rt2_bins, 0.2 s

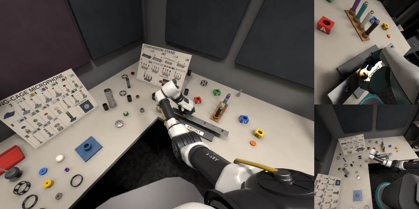R 502 -352 89, 0 0 -100, -41 -91 0, 30, tips 15 24 125, 24 69 125, 7 69 125, -10 42 56, -22 41 51. Base. Head -18 48. Camera 69 -28 736, 63 -21 -75, -31 -95 0

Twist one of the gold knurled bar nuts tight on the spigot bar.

0 128 128 128 128 127 209 156 128 128 128 128 128 128 128 128 128 128 128 131 128 127 130 128 128 128 128 128
